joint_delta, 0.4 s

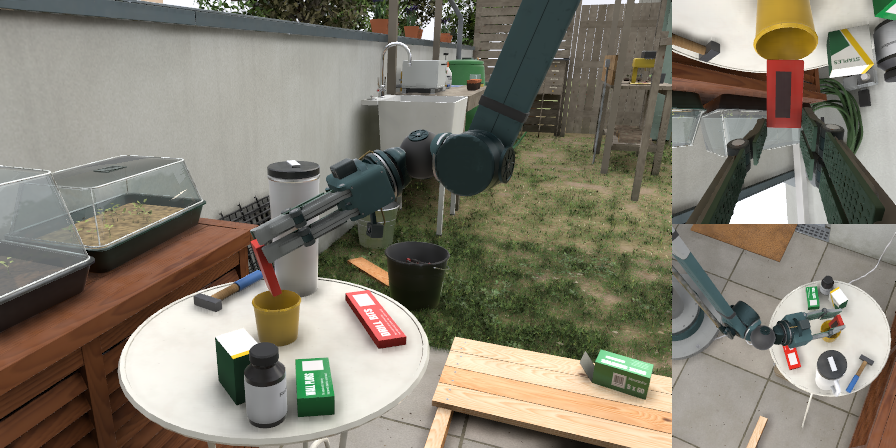R joints 106 56 161 65 62 -73, 11 -945 841, 64 -67 -38, 74 67 8, 47. Torso joints 191. Camera 711 -543 1118, -88 -36 -31, -38 93 0

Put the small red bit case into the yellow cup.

R502529523507499494495
